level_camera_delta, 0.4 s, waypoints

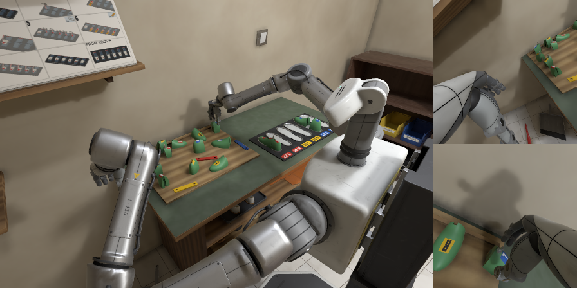R -26 678 1251, 0 100 0, -44 0 90, 52, tips 13 17 134, 26 86 136, 7 85 135, -11 43 71. L -301 511 540, 0 100 0, 70 0 -71, 104, tips 9 10 133, 25 -112 135, 7 -113 135, -11 -113 131. Base. Camera 761, -1 56 83, 100 3 0

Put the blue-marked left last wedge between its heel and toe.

R500531501500500500498t500500499i500499500m500499500r500500501 L500500500 B500500500
